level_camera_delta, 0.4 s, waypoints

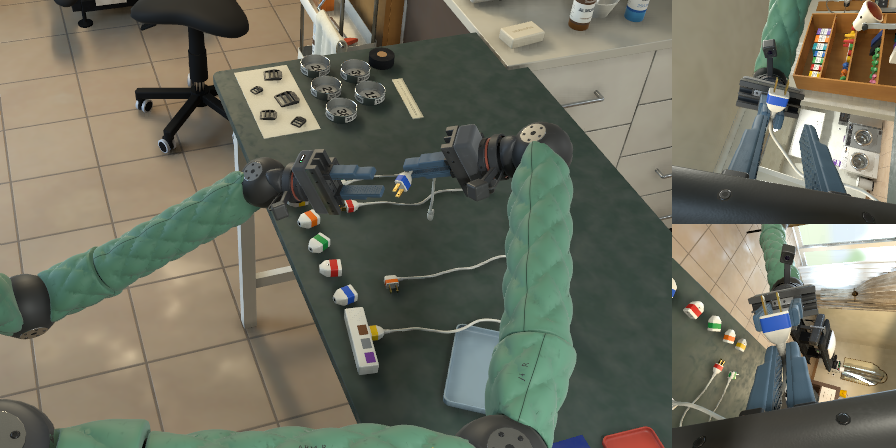R 165 902 1085, -83 45 32, -48 -87 -2, 6. L 101 943 1094, 85 -37 -37, 40 91 2, 32. Camera 1210, 3 69 72, 100 -5 0

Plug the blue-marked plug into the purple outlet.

R520493469475509493494 L491524493491522526520
